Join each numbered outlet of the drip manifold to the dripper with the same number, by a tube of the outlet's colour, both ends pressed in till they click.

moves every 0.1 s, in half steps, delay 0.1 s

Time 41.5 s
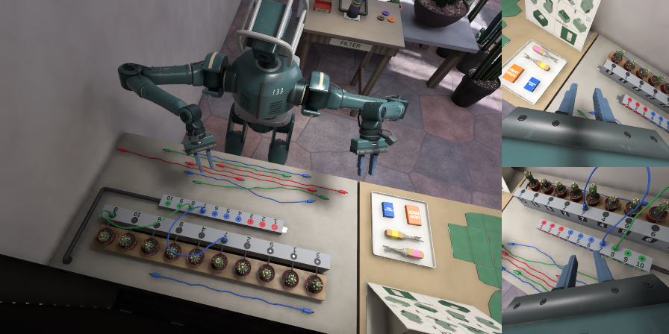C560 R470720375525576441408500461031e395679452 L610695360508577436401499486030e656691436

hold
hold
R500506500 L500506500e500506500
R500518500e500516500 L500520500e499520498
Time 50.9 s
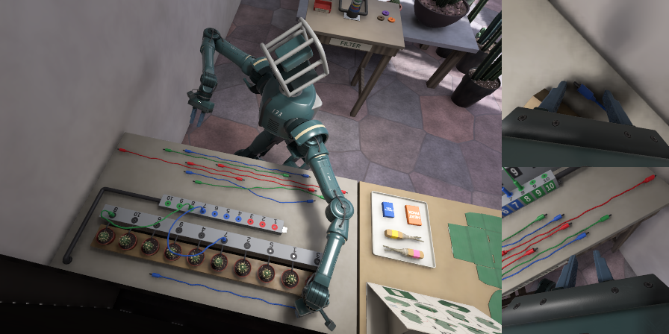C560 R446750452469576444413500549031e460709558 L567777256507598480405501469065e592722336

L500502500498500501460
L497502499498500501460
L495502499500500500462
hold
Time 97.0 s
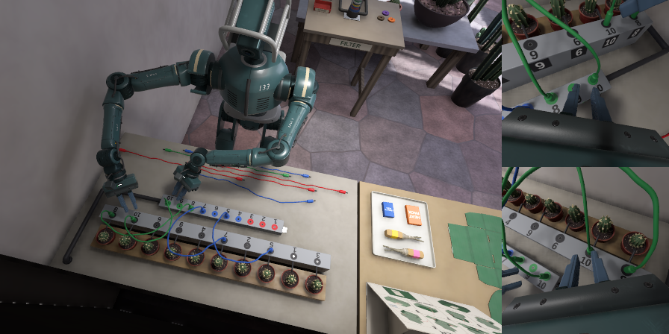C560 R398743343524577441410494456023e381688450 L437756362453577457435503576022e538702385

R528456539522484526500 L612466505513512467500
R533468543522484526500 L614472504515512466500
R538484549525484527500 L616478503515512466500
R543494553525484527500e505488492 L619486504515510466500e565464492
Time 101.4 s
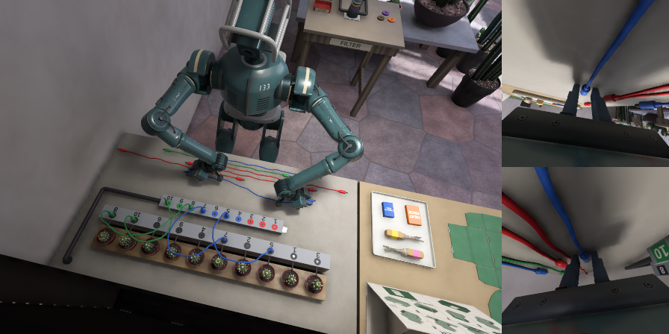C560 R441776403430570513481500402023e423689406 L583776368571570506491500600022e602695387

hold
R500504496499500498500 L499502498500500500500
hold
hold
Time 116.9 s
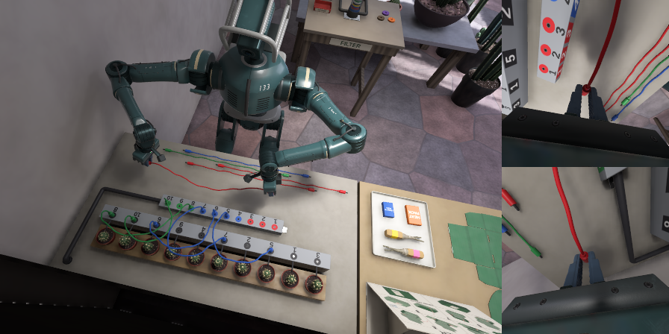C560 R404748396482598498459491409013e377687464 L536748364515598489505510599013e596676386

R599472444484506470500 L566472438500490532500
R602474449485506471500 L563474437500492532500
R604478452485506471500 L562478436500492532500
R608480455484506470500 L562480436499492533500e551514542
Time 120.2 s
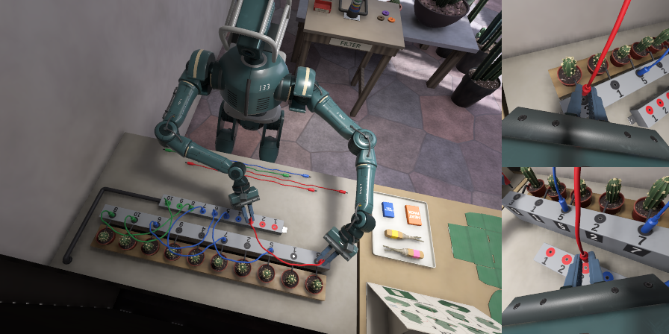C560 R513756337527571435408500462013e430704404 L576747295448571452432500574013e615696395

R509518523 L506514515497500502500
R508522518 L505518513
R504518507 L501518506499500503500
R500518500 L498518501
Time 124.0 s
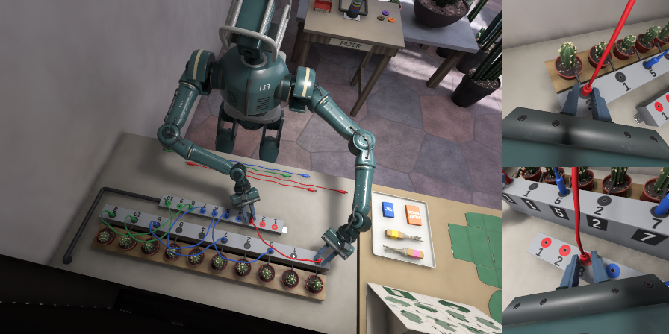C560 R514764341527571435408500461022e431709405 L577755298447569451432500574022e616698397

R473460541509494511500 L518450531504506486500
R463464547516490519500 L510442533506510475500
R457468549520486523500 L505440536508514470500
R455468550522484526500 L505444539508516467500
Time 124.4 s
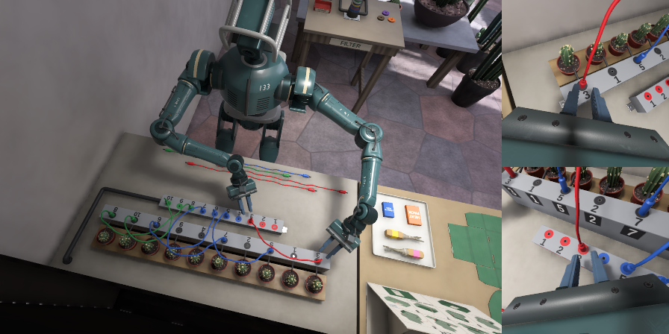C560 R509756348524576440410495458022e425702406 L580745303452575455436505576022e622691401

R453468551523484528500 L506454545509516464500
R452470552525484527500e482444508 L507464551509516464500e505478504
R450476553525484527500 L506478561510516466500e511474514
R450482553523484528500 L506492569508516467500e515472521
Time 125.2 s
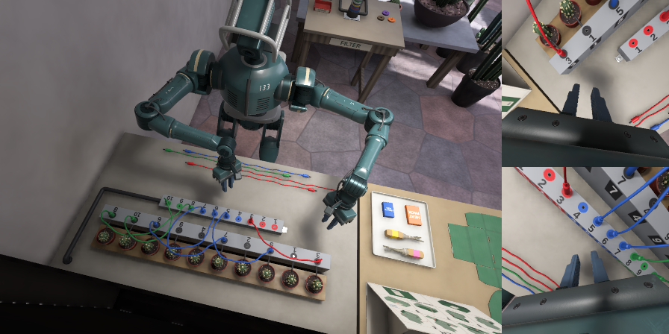C560 R487747370500596472428481433022e417683409 L582733329487596474462519591022e627679408

R447522555523486528500 L506524569510514466500
R447522555523486528500 L505530567508516467500
R445522553522484526500 L505536564508516467500
R445522553522484526500 L506540561510516466500e493496492
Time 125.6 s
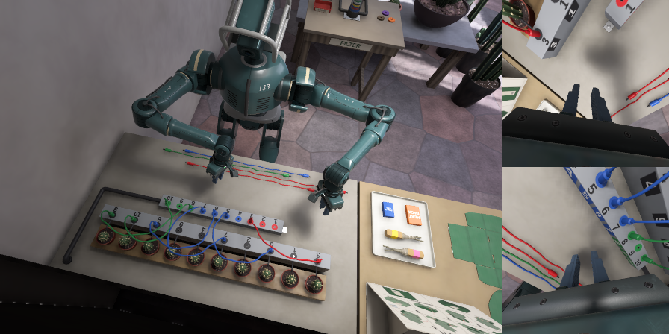C560 R476751382483598487440480422022e415682411 L583738344510598481478521595022e628679410

R445522553523484528500 L506544561510516466500e487494487
R445522553523484528500 L505542560508516467500
R445520553522486526500 L505542560508516467500
R445520553522486526500 L505544560510514466500
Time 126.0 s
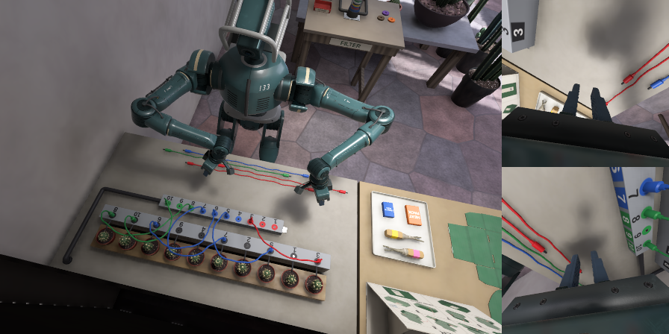C560 R464756393465594500455483412022e413682411 L584747357532594484495518598022e627678408

R445520553522484526500 L505544560510514466500
R447520552522484526500 L505542560510516466500
R447518552523486528500e504506495 L503540561508516467500
R449518551522486526500 L503540556508514467500
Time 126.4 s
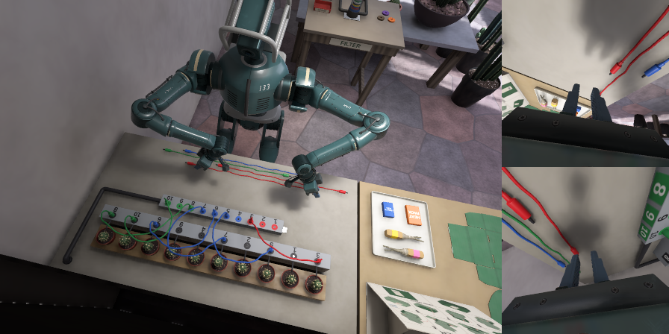C560 R450761406444583510470491405022e413684411 L586757372555582486512509599022e619680400

R455516543520486523500 L503534549509512472500
R464512533516490519500 L502528538506510478500
R481506518508494509500 L502514522502506487500
R494502506502498503500
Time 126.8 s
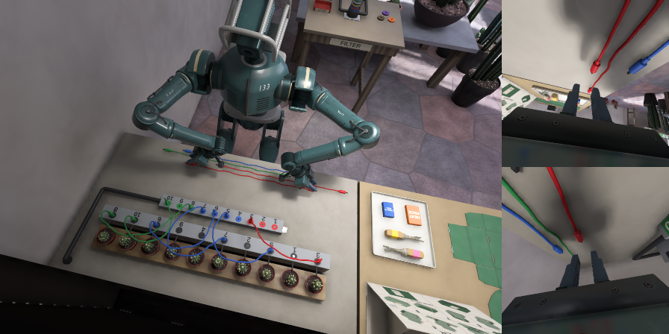C560 R441764414431571514479500402022e414687411 L586764381568571484522501598022e612684393

hold
hold
R501524502 L501524502503498501500
R502544503502502499500 L500546504
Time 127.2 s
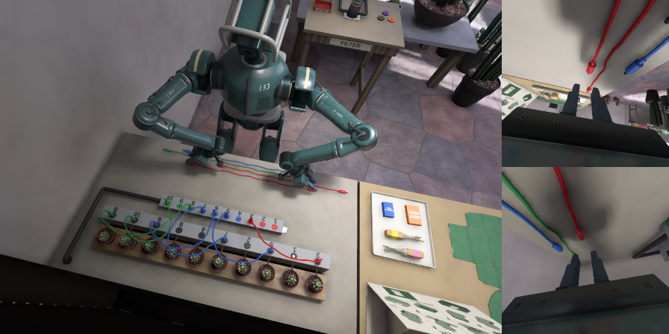C560 R441764414431571514480500402022e414687410 L586764382569571484522501598022e612684393

R501550502 L501550502
R500542500 L500540500
R500526500 L499526498
R502510499 L498512497
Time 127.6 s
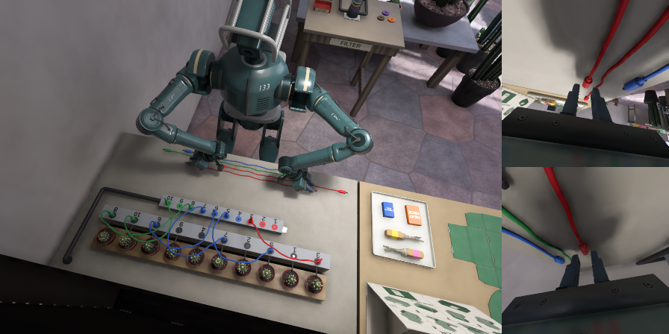C560 R441773415431571515479501402022e416693409 L586773382569571485521500598022e609689391

R500506500 L501506497
R500506500 L500506500
R500508500 L500508500e492496495
R500510500 L499510498e492500495
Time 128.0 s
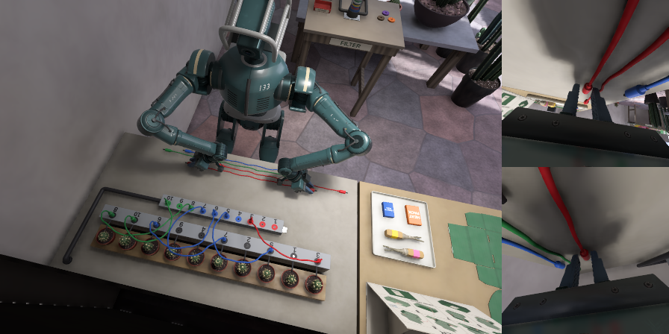C560 R441775415431571515479501402022e416695409 L586775382569571485521500598022e608690390

hold
hold
L500504500501500502500
hold
R500502500500500500478 L500504500501500502478
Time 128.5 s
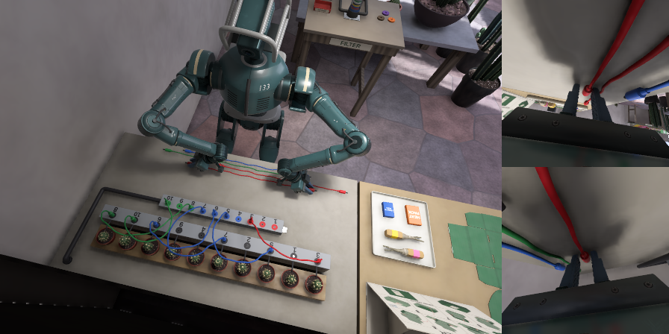C560 R441776415431571515479501402022e417695409 L586776382569571485521499598022e607690390

hold
hold
hold
R500498496497500499500 L500498496499500503500
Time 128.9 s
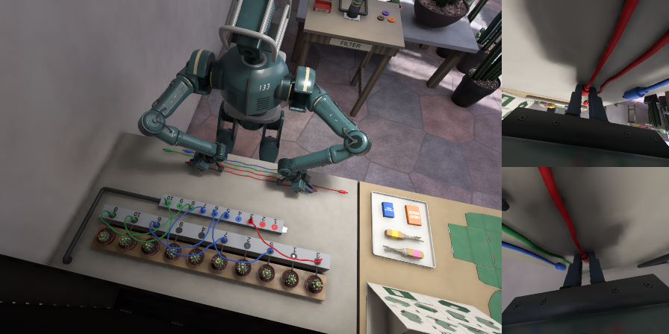C560 R441776415431571516479501402014e417695409 L586776382569571486521499598013e607690390

R503474494495502491500 L497476495499498510500
R508448490491504485500 L498448492499496517500
R515440475487506475500 L499438479497494527500
R525446455484508470500 L504444463499492533500e576482566
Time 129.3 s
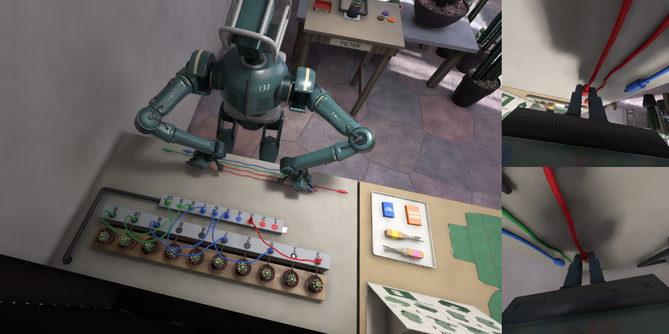C560 R442771414435575514477499403014e413691411 L586771381564575486520501598013e612686393

R529452443482510466500 L507452449501492537500e571496569
R530456440482510466500 L510458446501492537500
R529458439484508465500 L507458445499490538500
R529460439484508465500 L507458445499490538500
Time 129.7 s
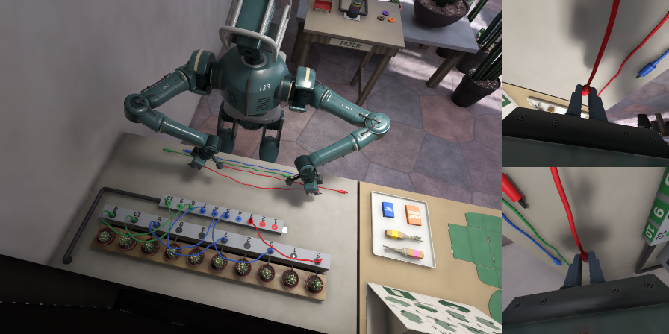C560 R448760403456589508470493405014e405683417 L587760371543590490513505599013e627684407

R532460439482508466500 L507458445499492538500
R533458438482510466500e482486520 L505458446499492538500
R535460442482510466500 L502456445499492538500
R537464445482508466500 L500458442499492538500
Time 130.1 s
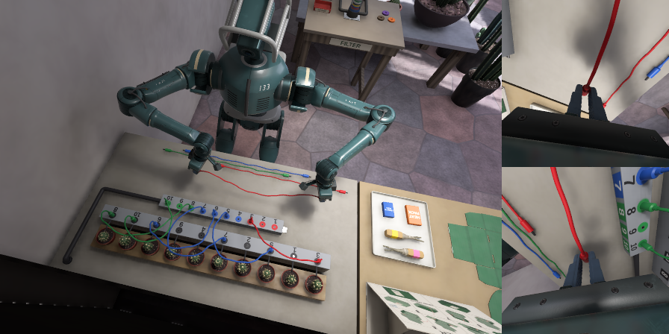C560 R455751390480598499461491408014e400680422 L588751359517598491504509600013e633684416

R543468451482508466500 L500458437499490538500
R545470455482508466500 L500460437499490538500
R550472459482508466500 L497460437499492538500
R552474462482510466500 L494460434499492538500
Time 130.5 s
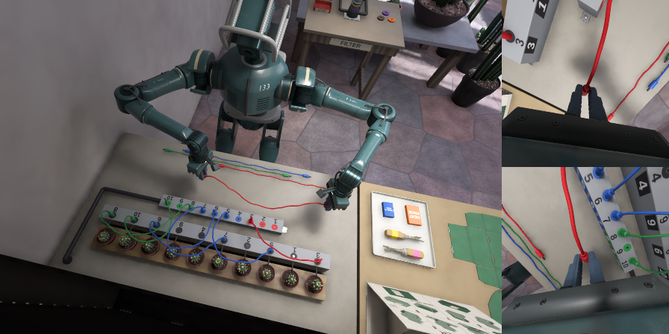C560 R464743379505599487453490412014e398680425 L588742346489599490494509599013e633683416

R554476461482510466500 L493460432499492538500
R555476463482508466500 L494460431499490538500
R555474463481508465500 L494460431499490538500
R556476465481510465500e502516496 L493460432499490538500
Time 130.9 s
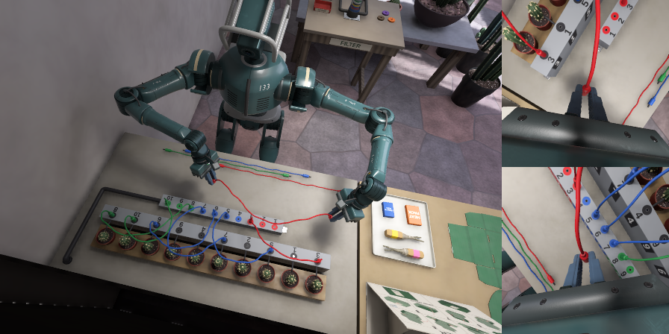C560 R476738371527592474445493417014e397684425 L587733332463592488485507599013e629683411

R565480461483514468500e511510487 L484460437498488536500
R579484458483516471500 L473464442499482533500e472500472
R591496458484522477500 L459476454497476527500
R599506460488526484500 L444482468497472518500
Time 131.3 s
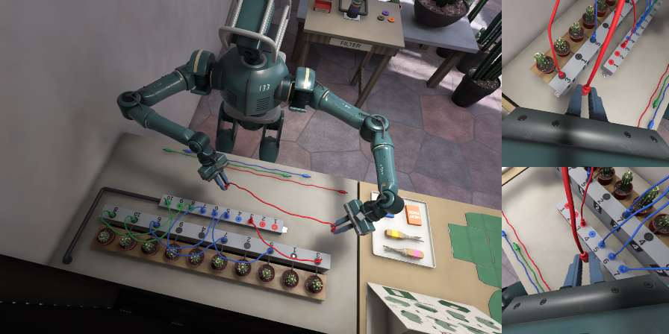C560 R492733361546578457434498425014e403687419 L583724316440577481472502596013e622683402

R604516464492530491500 L435494485497470511500
R604522464494532494500 L432500491498470508500
R599532467496530498500 L435514492499472505500
R595542467496528498500 L438528486499474503500
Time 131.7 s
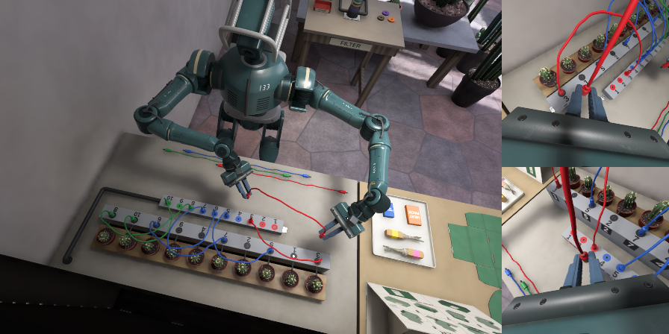C560 R512736355542573446421500439014e418691408 L571723313439572467454501589013e624683404

R586556465496524498500 L445546474499476503500
R578568463497522499500 L454562465499480503500
R565568452497518499500e597540487 L461574458499482503500
R550560440497516499500e587532495 L468578458499484503500e460518463
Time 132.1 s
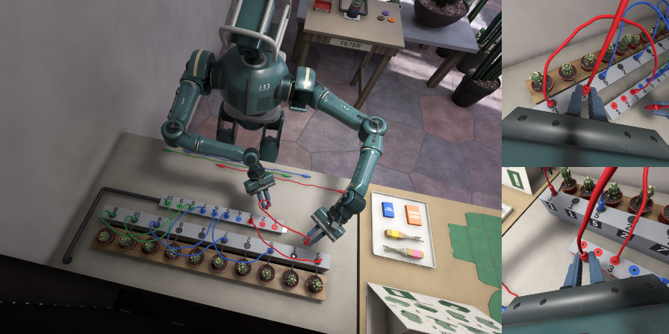C560 R531747348533571438411500454014e441700401 L559732308444571457439500579013e620685400

R526538431498510501500 L479566468500490500500e467520471
R509516432498506501500 L488546479500494500500e478520483
R498504457 L494524490e489510493
hold
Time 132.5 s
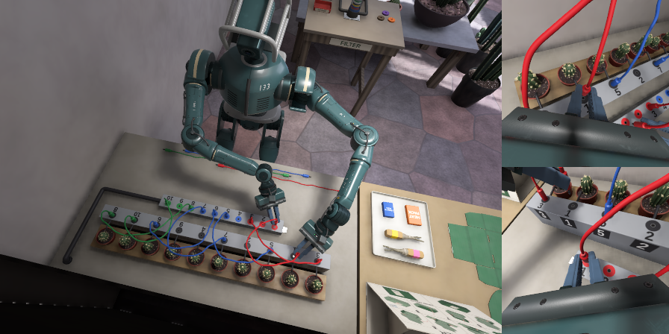C560 R539756333528570435408500461014e457704401 L554746301447570452432499574013e613689393

hold
hold
hold
hold
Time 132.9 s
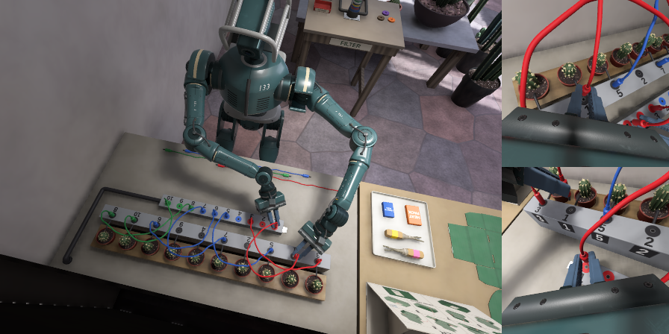C560 R538756332527570434408500462014e457704401 L554747300447570452432500574013e613689393

hold
hold
hold
hold
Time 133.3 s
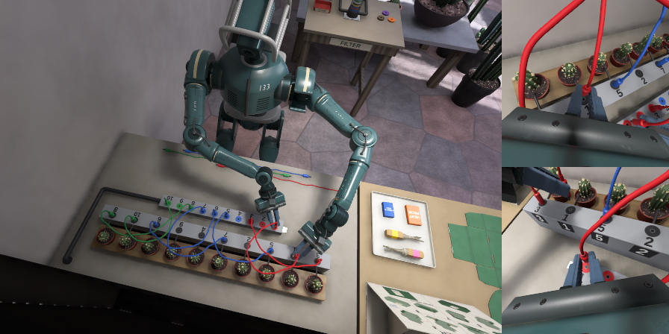C560 R538756332527570434408500462014e457704401 L554747300447570452432500574013e613689393

hold
hold
hold
hold
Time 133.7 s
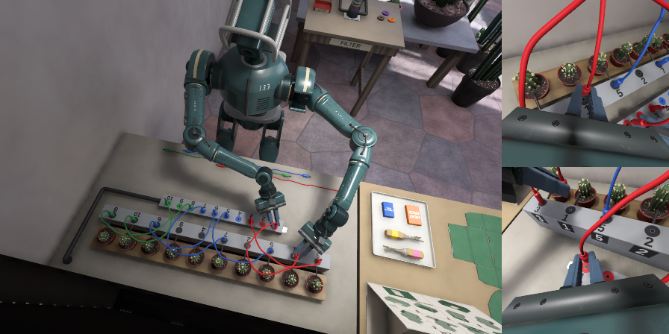C560 R538756332527570434408500462014e457704401 L554747300447570452432500574013e613689393

hold
hold
R505510509502500499500 L502506508498500501500
R508520518 L505512516
R507522517 L504516514
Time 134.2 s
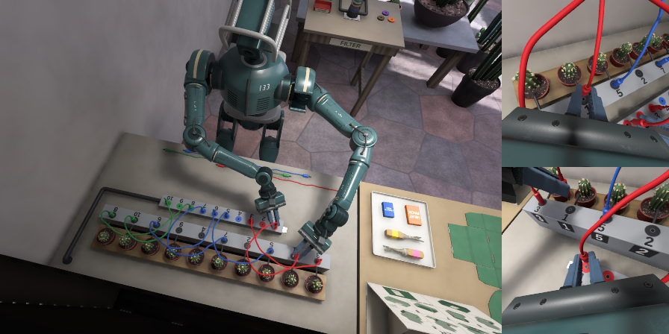C560 R539757334528571435408501462014e457706401 L554747301447570452432500574013e614690395

R503520505501502502500 L500516504
R500518500 L500520500
R500520500 L499522498
R498528501503500501500 L500530500501500497500
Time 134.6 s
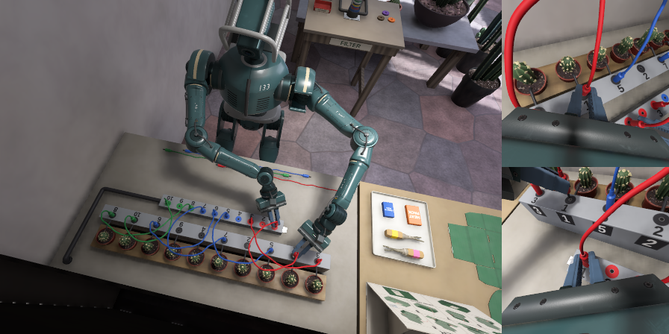C560 R540761335526571435407500462014e458708401 L555751303447570452432500574013e614691394

R498538501505500501500 L501542502502500496500
R499554503508500502500 L504558502508500493500
R499560503512500505500 L506568503511500491500
R499562503 L506570503
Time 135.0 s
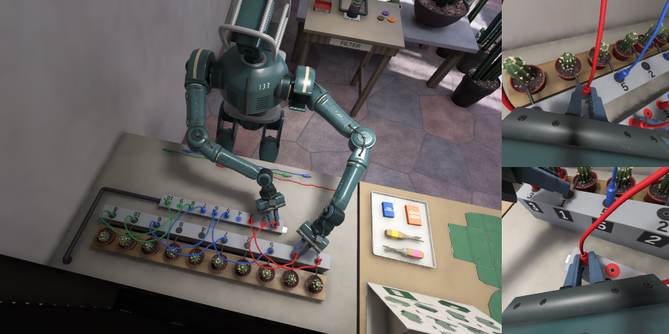C560 R539764335526571435407500462014e459709402 L554754303448569451432501573013e613693394

R498554504514500504500
hold
hold
R499534503509500504500 L504540502509502495500
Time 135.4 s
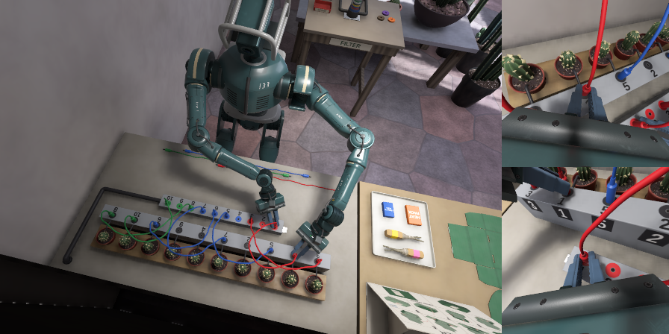C560 R539765335527571435407500462014e459710402 L554755303448570450432501573013e613694393

R500518500505500501500 L503520501504502500500
R500506500503500501500 L503508501503502501500
R502500499 L500498500
R502498499
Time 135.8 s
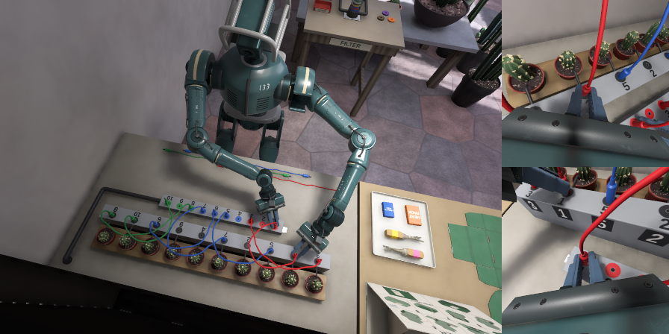C560 R539765335527571435407500462014e458710402 L554755302447569451432500574013e614694394

L500496500500500500500
hold
hold
R502498499499498498510 L500496500500500500510
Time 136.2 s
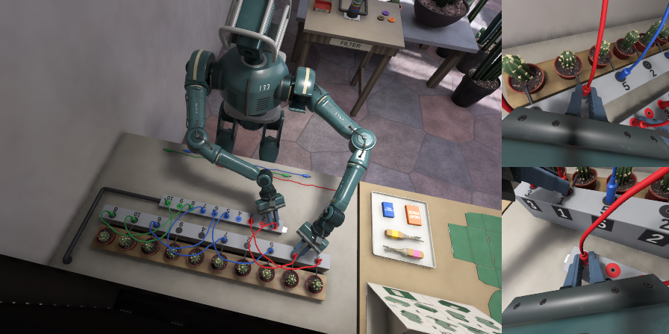C560 R539765335526572435407500462014e458710402 L554755302447570452432500574013e614693394

R502498499499498498509 L500496500500500500509
hold
hold
R498498504 L504500502
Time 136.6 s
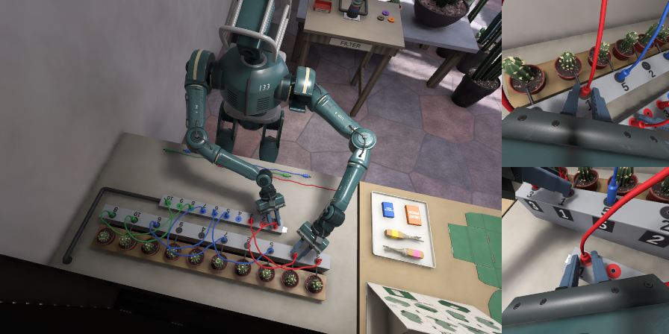C560 R540764335527571435408501462023e458710402 L554754302447570452432500574022e614693394

R493482516501500502500 L512484512
R487466529502500503500 L522464522501502497500
R478462541509494511500 L526448529502506487500
R467464547516490519500e470454492 L530440531506510475500
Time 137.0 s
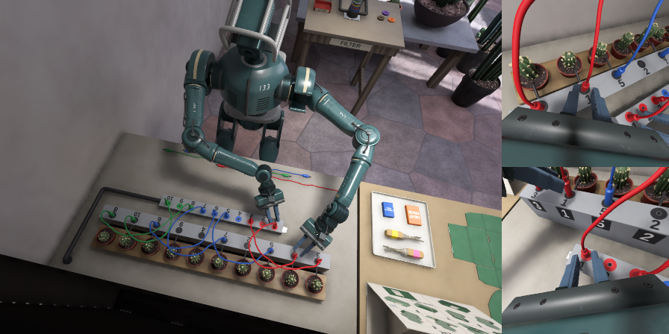C560 R537759341526574438408498460023e453706401 L558747306449572453434502575022e618688398

R462466550520486523500e473446493 L532438534509514469500e508444514
R462468553524484525500 L532442539508516467500e505446513
R460468554525484527500 L537454543507516465500
R461470556523484528500 L544468551509516464500
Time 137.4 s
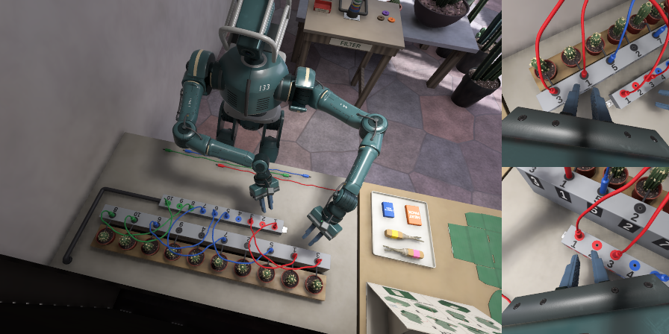C560 R529752350519585450413491451023e449697400 L564736313461584461443511581022e619680400

R460476554523484528500 L551484558510516466500
R458482555525484527500 L556494562510516466500
R456492556525484527500 L558504566510516466500
R456500556523484528500 L557510564509516464500
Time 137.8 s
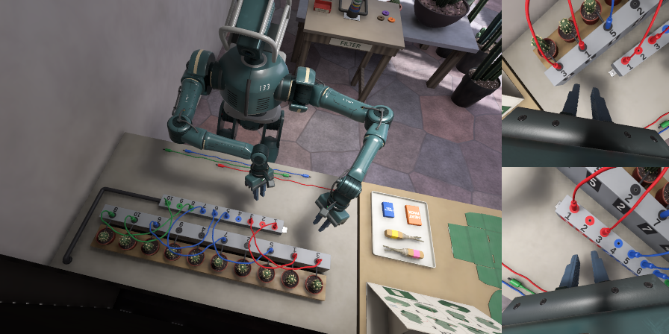C560 R520747361506594467423483439023e445690400 L575733326480594471456518588022e624675406

R457508558523484528500 L557516564509516464500
R455514557522486526500 L556520562508516467500
R455520557524486525500 L556528562508514467500
R455524557525484527500 L553532559510514466500
